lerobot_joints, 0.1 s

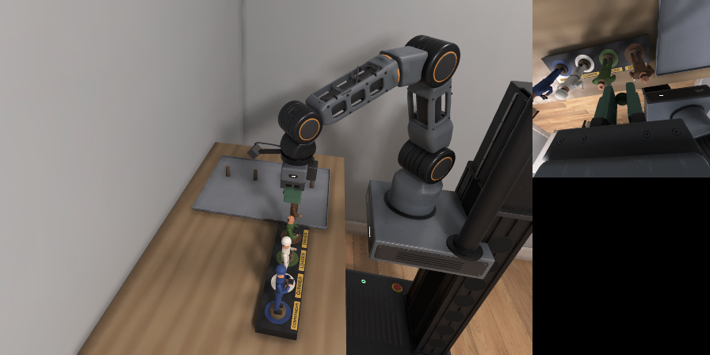R joints -38 16 95 0 69 38, 411 277 205, 0 -1 -100, 1 -100 1, 18. Torso joints 475. Base. Camera 361 884 683, 15 -80 -58, -98 -21 3
{"j1.pos": -38.4, "j2.pos": 15.9, "j3.pos": 95.2, "j4.pos": -0.4, "j5.pos": 69.2, "j6.pos": 37.8, "grip.pos": 19, "t1.pos": 474.9, "forward.pos": 0.0, "left.pos": 0.0, "turn_left.pos": 0.0}

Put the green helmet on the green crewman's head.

{"j1.pos": -40.7, "j2.pos": 20.2, "j3.pos": 89.8, "j4.pos": 0.0, "j5.pos": 70.1, "j6.pos": 39.9, "grip.pos": 0, "t1.pos": 474.9, "forward.pos": 0.0, "left.pos": 0.0, "turn_left.pos": 0.0}
